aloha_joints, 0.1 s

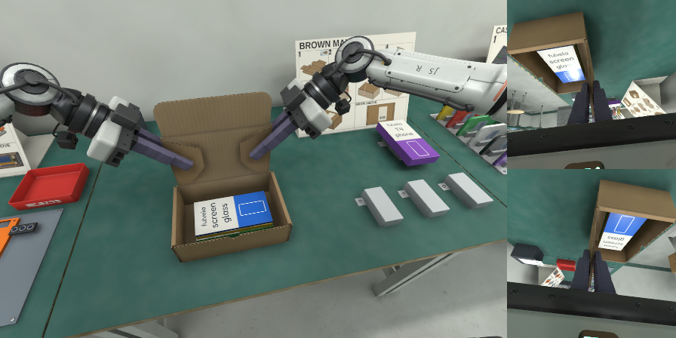R joints 88 41 -92 83 -52 62 -64, 519 -65 165, -6 70 -71, -100 -8 0, 9. L joints 99 48 -107 93 -46 50 -61, 509 90 165, 4 -70 -71, 100 6 0, 9. Torso joints 351. Base. Camera 148 -10 519, 67 -9 -74, -13 -99 0
[1.725, 0.839, -1.873, 1.621, -0.801, 0.878, -1.059, 0.07, 1.541, 0.716, -1.609, 1.442, -0.901, 1.087, -1.114, 0.07, 0.351, 0.000, 0.000, 0.000]

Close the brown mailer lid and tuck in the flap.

[1.729, 0.839, -1.878, 1.634, -0.811, 0.857, -1.044, 0.00, 1.538, 0.720, -1.610, 1.455, -0.904, 1.063, -1.099, 0.38, 0.351, 0.000, 0.000, 0.000]
